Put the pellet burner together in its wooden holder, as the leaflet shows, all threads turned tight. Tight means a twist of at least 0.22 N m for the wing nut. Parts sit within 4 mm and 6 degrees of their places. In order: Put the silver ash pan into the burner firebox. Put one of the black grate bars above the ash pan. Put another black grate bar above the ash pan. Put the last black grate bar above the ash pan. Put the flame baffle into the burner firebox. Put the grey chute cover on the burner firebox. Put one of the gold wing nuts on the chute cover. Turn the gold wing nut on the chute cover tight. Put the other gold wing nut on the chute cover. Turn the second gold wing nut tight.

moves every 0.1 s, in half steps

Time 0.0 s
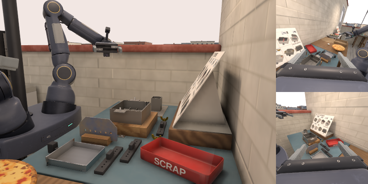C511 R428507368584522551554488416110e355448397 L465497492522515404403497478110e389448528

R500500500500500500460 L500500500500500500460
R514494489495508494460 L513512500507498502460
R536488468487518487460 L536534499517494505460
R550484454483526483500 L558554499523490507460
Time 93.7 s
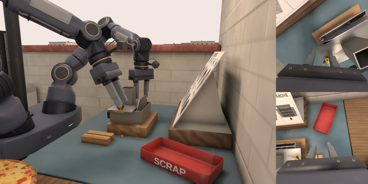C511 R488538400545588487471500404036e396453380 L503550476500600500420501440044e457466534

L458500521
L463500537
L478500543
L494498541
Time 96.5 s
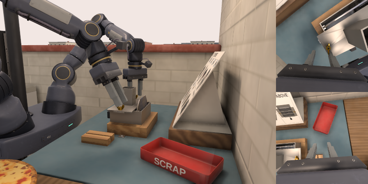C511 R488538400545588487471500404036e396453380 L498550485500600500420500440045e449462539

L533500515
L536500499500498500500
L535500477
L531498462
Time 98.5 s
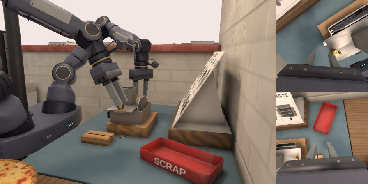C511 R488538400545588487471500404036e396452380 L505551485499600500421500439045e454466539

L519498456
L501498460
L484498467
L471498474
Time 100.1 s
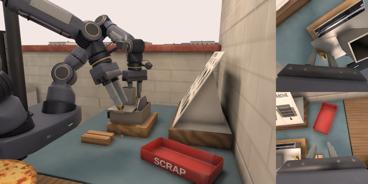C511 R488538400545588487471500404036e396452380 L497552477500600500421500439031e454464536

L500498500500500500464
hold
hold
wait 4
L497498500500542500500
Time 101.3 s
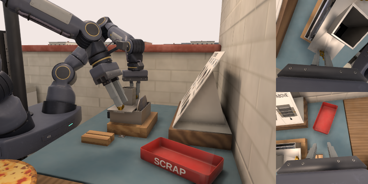C511 R488538400545588487471500404036e396452380 L497552477500600500401500486014e455466538

L498498501500550500500
L500498500500532500500
hold
hold
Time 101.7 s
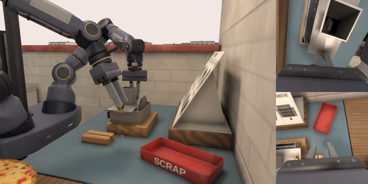C511 R488538400545588487471500404036e396452380 L497552477500600500400500508015e456468539

L499498498500502500521
hold
hold
hold
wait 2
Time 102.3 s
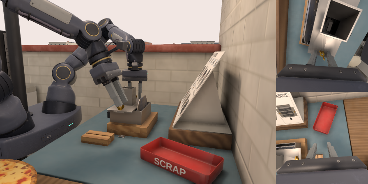C511 R488538400545588487471500404036e396452380 L497552477500600500400500509036e456468539

L497494503
L497474503
L498450504500500497500
L496432521496500488500
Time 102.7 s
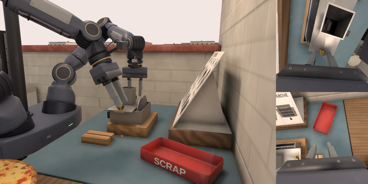C511 R488538400545588487471500404036e396452380 L497548477500600500400500509036e454466540

L493426542494500479534
L491426562491500474500
L491430569490500472500
L490438573491500474500
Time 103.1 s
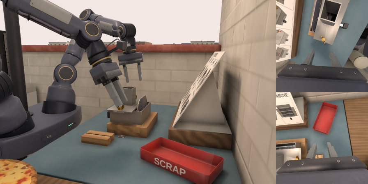C511 R488538400545588487471500404036e396452380 L496531489518598494402519509058e428454542

L489448566491500476500
L494462546494500479500e398474444
L499474527495500484500e447496489
L498482517496502488500e467506514
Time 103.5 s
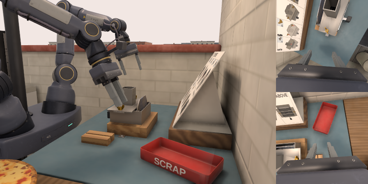C511 R488538400545588487471500404036e396453380 L494523499533594488406534508070e405447532

L498484520496500488500e470506514
L497490515498500491500e478504510
L496494508e489502506
hold
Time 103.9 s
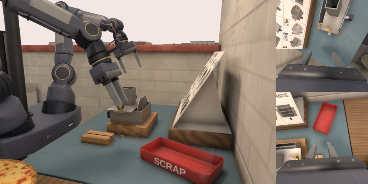C511 R488538400545588487471500404036e396453380 L494521502538591487408539507070e400448534

hold
hold
hold
hold
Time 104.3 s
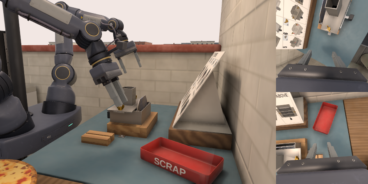C511 R488538400545588487471500404036e396453380 L494521502538592487408539507070e400448534

hold
hold
hold
hold
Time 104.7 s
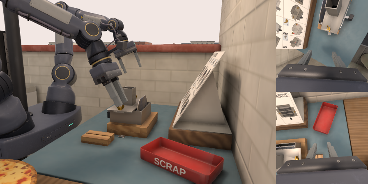C511 R488538400545588487471500404036e396453380 L494521502538592487408539507070e400448534

done
